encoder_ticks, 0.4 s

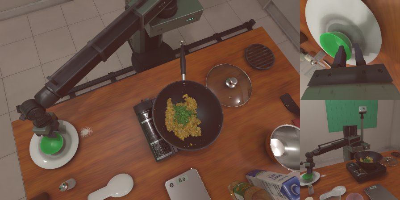R joints 64 224 216 14 -72 50, 483 -784 54, 34 -17 -92, -83 40 -38, 25. Torso joints 503. Camera 728 -420 840, -25 15 -96, 41 91 4
2775,224,216,2211,1224,2615,25,503

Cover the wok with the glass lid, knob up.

2802,202,194,2351,1344,2536,25,503
